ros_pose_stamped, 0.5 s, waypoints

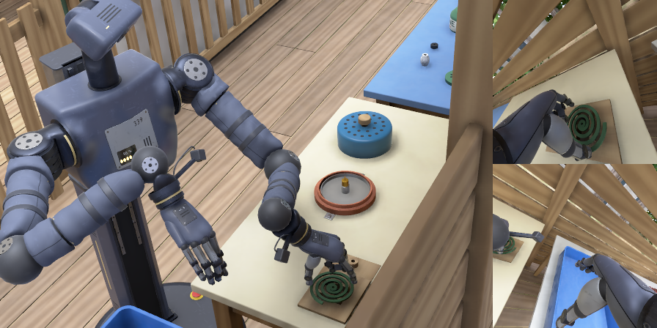R 534 -113 255, 0 0 -100, 100 0 0, 96, tips 15 -12 123, 21 106 124, 4 106 125, -13 107 122, -28 104 102. L 628 151 53, 4 4 -100, -73 -68 -6, 58, tips 15 3 124, 16 -97 126, 6 -43 77, -10 -40 66, -21 -39 59. Base. Camera 1453 -654 1290, -64 47 -61, 65 75 -11
right_pose: {position: {x: 0.5342, y: -0.1133, z: 0.2550}, orientation: {x: -0.707, y: -0.707, z: 0.000, w: 0.000}}
right_gripper: {position: 0.0960}
right_thumb: {thumb_x: 0.0150, thumb_y: -0.0120, thumb_z: 0.1231}
right_index: {index_x: 0.0211, index_y: 0.1056, index_z: 0.1242}
right_middle: {middle_x: 0.0040, middle_y: 0.1063, middle_z: 0.1253}
right_ring: {ring_x: -0.0125, ring_y: 0.1067, ring_z: 0.1216}
right_little: {little_x: -0.0281, little_y: 0.1044, little_z: 0.1022}
left_pose: {position: {x: 0.6281, y: 0.1508, z: 0.0530}, orientation: {x: -0.917, y: 0.398, z: -0.012, w: 0.027}}
left_gripper: {position: 0.0585}
left_thumb: {thumb_x: 0.0149, thumb_y: 0.0033, thumb_z: 0.1241}
left_index: {index_x: 0.0156, index_y: -0.0973, index_z: 0.1256}
left_middle: {middle_x: 0.0060, middle_y: -0.0432, middle_z: 0.0765}
left_ring: {ring_x: -0.0100, ring_y: -0.0399, ring_z: 0.0661}
left_little: {little_x: -0.0211, little_y: -0.0395, little_z: 0.0595}
base: {forward: 0.0000, left: 0.0000, turn_left: 0.000}

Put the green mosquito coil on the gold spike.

right_pose: {position: {x: 0.5342, y: -0.1132, z: 0.2550}, orientation: {x: -0.707, y: -0.707, z: 0.000, w: 0.000}}
left_pose: {position: {x: 0.6281, y: 0.1510, z: 0.0529}, orientation: {x: -0.917, y: 0.398, z: -0.012, w: 0.027}}
left_gripper: {position: 0.0960}
left_thumb: {thumb_x: 0.0149, thumb_y: 0.0113, thumb_z: 0.1231}
left_index: {index_x: 0.0240, index_y: -0.1061, index_z: 0.1245}
left_middle: {middle_x: 0.0058, middle_y: -0.1045, middle_z: 0.1254}
left_ring: {ring_x: -0.0100, ring_y: -0.0398, ring_z: 0.0661}
left_little: {little_x: -0.0213, little_y: -0.0395, little_z: 0.0592}
